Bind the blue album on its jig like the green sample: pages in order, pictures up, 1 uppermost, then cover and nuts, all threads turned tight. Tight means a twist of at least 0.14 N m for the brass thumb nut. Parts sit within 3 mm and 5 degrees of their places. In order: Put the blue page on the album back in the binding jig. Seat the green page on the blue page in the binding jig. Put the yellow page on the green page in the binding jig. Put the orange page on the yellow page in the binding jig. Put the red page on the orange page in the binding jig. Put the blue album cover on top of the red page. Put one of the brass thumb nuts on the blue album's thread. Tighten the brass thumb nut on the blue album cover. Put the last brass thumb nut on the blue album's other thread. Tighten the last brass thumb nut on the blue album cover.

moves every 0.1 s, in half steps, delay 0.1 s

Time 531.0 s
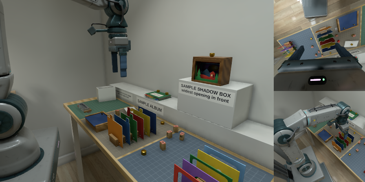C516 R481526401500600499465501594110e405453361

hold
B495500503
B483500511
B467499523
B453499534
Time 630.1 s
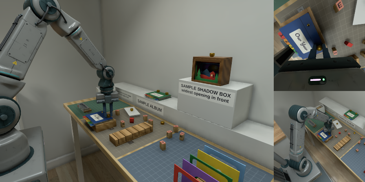C516 R460590449499600500598501519020e415469407

R513504494498618499500
R511504493499602497500
R510504495499578497500e473512526
R510504495499544497500e479510520
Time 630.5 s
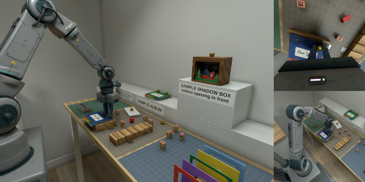C516 R460591449499600500582501443020e410471412

R510504495499518497500
hold
hold
R510504495499500497514
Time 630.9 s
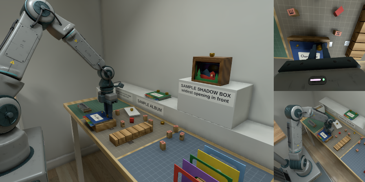C516 R460591449499600500570501428020e407472414

hold
hold
hold
R500500500500486500500
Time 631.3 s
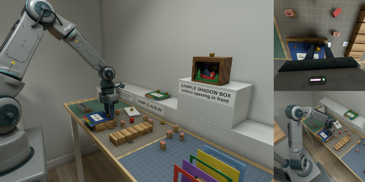C516 R461591448500600500570500428034e407472415

R499500502500460500500
R499500502500428500500
R498498499500398500500
R500498500498382499500
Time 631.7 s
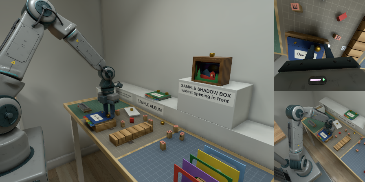C516 R461591449500600500582500442034e409471413

R500498500498376499500
R500500500500376500500
R501500498499374502500
R500500500500374500500
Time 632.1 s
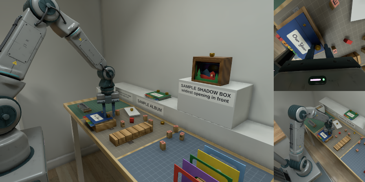C516 R461591449500600500595500532034e415469408

R499500502500374500500
R498500499500376500500
R498500499500376500500
R498500499500376500500
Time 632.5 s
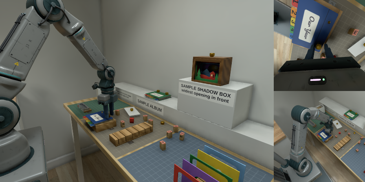C516 R461591449500600500534500594034e421469403

R500500500500374500500
R500500500500374500500
R500500500500374500500
R498498499500376500500
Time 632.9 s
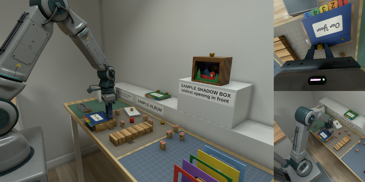C516 R461591449500600500448500585034e427469398

R498498499500376500500
R497500501500376500500
R499500502500374500500
R500500500501374498500
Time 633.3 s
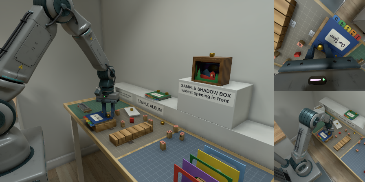C516 R461591448500600500403500524034e433469394

R500500500503374499500
R498500499502376501500
R500498500500376500500
R500498500501376498500
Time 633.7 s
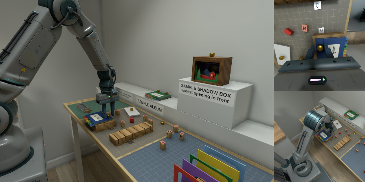C516 R461591449500600500427500431034e440471389

R497500501501374498500
R498500499502374501500
R500500500502374501500
R500500500503376499500
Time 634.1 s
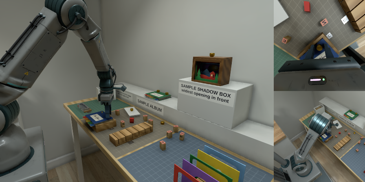C516 R461590449500600500497500400034e447475383

R498500499501376498500
R498500499501386498500
R500500500502408501500
R500500500502440501466
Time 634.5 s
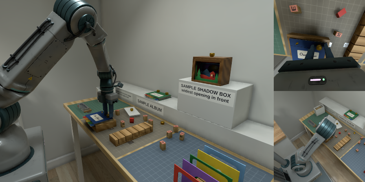C516 R461590449500600500581500441034e455480378

R500500500500472500500
hold
hold
R501500498500514500500
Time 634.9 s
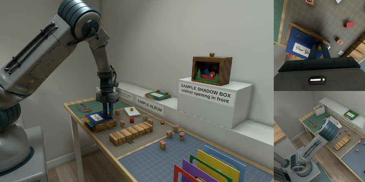C516 R461590449500600500594500466020e458482376

R501500498500540500500
R501500498500570500500
R500500500497596501500
R500500500497612501500
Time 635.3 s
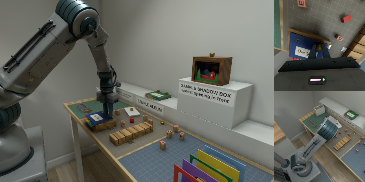C516 R461590449500600500582500443020e456480378

R500500500497620501500
R500500500498620499500
R500500500498618499500
R500500500497618501500
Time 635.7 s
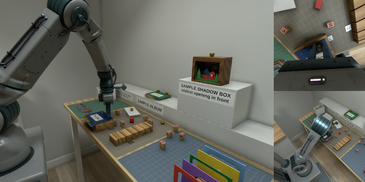C516 R461590449500600500514500401020e448475383

R500500500499618502500
R502500501497618501500
R502500501498618499500
R502500501498618499500
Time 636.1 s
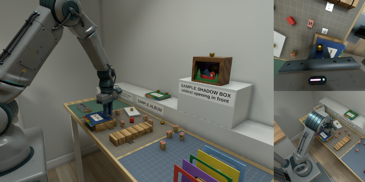C516 R460590448500600500436500423020e440471388

R502502501500618500500
R502502501500618500500
R502502501500618500500
R501502503500618500500
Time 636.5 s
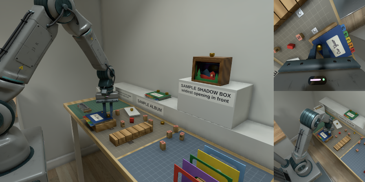C516 R460590448500600500400500496020e433469393

R503502502500620500500e480498518
R503502502500620500500
R503502502502618501500
R503502502502618501500
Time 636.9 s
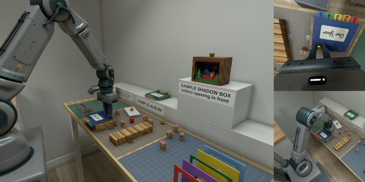C516 R460590449500600499431501573020e428468397

R503502502500618500500
R503502502500618500500
R503502502501618498500
R504502500501618498500
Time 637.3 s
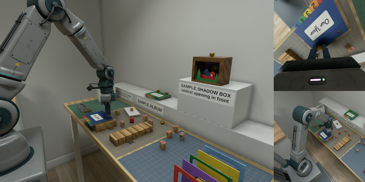C516 R460590449500600499508501600020e422468402

R504502500503618499500
R503502499502618501500
R503500499500618500500
R503500499500620500500
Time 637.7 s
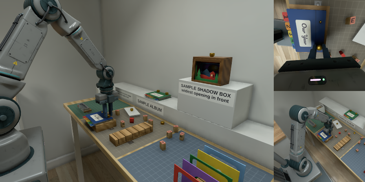C516 R459590449500600500580500561020e417469406

R503502499500618500500
R503502499500618500500
R503502499500618500500
R503500499500608500500
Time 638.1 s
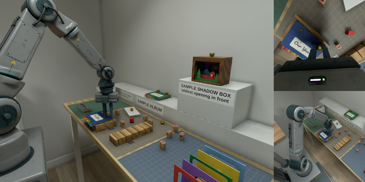C516 R460591449500600500598501481020e410470411

R501500498500588500500
R501500498500558500500e475512522
R500500500500526500500
hold
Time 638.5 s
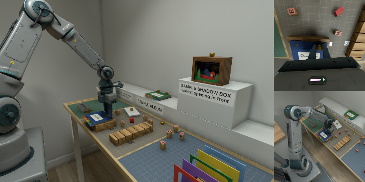C516 R460591449500600500568500427020e405472415

hold
R503500499500500500514
hold
hold
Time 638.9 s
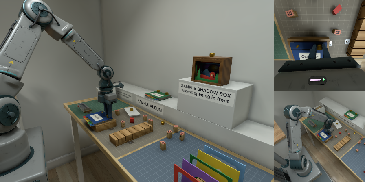C516 R460591449500600500566500425029e404472416

hold
R498500499500494500500
R498500499500474500500
R498500499500446500500
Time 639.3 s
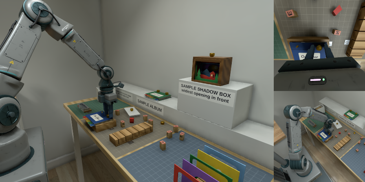C516 R460591449500600500568500427034e404472416

R500500500500414500500
R500500500498392499500
R500500500498380499500
R500500500500378500500
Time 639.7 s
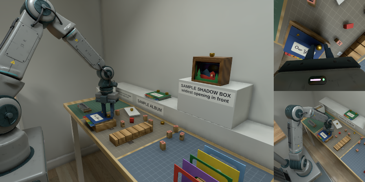C516 R460591449500600500598500482034e408471413

R502500501500378500500
R500500500500380500500
R500500500500378500500
R501500498500378500500
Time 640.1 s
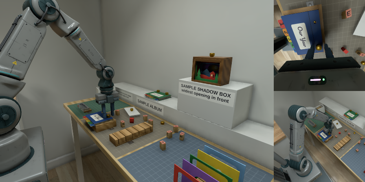C516 R460591449500600500578500563034e414469408

R500500500498378499500
R500500500498380499500
R500500500500380500500
R501500498500378500500
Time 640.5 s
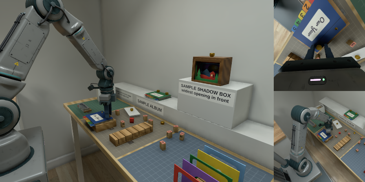C516 R460591449501600500502500600034e420468403

R500500500500378500500
R497500501500378500500
R500500500500378500500
R501500498500378500500
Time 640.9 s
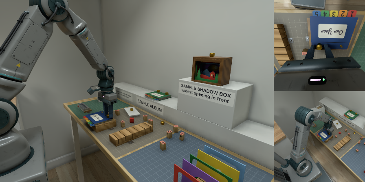C516 R460591449500600500425500566034e426468399

R500500500500380500500
R500500500500380500500
R500498500500378500500
R500498500501378498500
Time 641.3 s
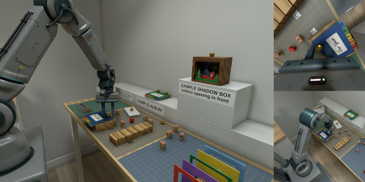C516 R460591449500600500401500486034e433469394

R500500500501378498500
R498502499500378500500
R501500498500380500500
R501500498502380501500
